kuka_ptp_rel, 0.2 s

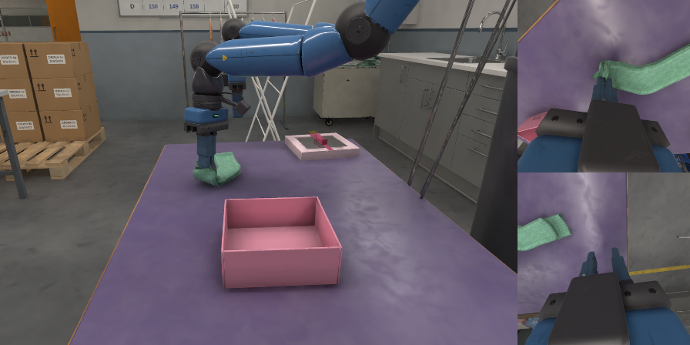R joints -5 26 70 0 -96 -13, 589 -168 112, 0 0 -100, 31 -95 0, 30. L joints -11 25 61 -6 -85 -11, 583 138 61, 4 10 -99, -38 -92 -11, 3. Torso joints 787. Base. Camera 303 889 340, 19 -91 -36, -98 -20 -1

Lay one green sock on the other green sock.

R: PTP_REL {A1 -0.02, A2 0.14, A3 -0.29, A4 -0.01, A5 0.11, A6 0.02}
L: PTP_REL {A1 -5.76, A2 -0.65, A3 1.46, A4 -5.18, A5 -2.10, A6 10.52}
L: GRIP(0.5)
